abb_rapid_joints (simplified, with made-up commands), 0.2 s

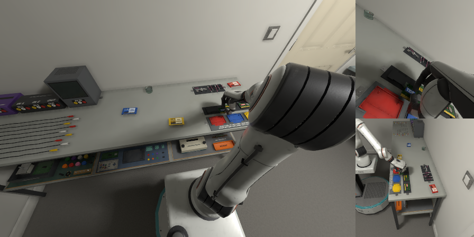R joints 43 4 122 41 40 -91, 508 -259 44, 3 2 -100, 100 -1 3, 0, tips 24 50 156, 26 79 157, 9 63 89, -14 60 80, -31 59 73. Torso joints 376. Base. Camera 16 143 636, 62 -10 -78, -16 -99 0
MoveAbsJ [43.0,4.4,122.4,40.6,39.7,-90.7], v10, fine, tool0;
g_MoveTo 0.0;
Set_thumb [24.4,49.8,155.5];
Set_index [26.2,78.9,156.7];
Set_middle [9.3,62.7,89.3];
Set_ring [-14.3,59.6,80.2];
Set_little [-31.1,59.1,72.8];
Set_torso [375.6];
Set_base [0.0,0.0,0.0];

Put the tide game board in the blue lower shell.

MoveAbsJ [50.2,6.6,120.5,38.5,45.7,-97.2], v300, fine, tool0;
Set_thumb [25.4,56.8,151.5];
Set_index [26.9,73.2,154.5];
Set_middle [9.3,63.3,89.2];
Set_ring [-14.7,60.4,79.9];
Set_little [-30.8,59.6,72.4];
Set_base [0.0,0.1,0.0];
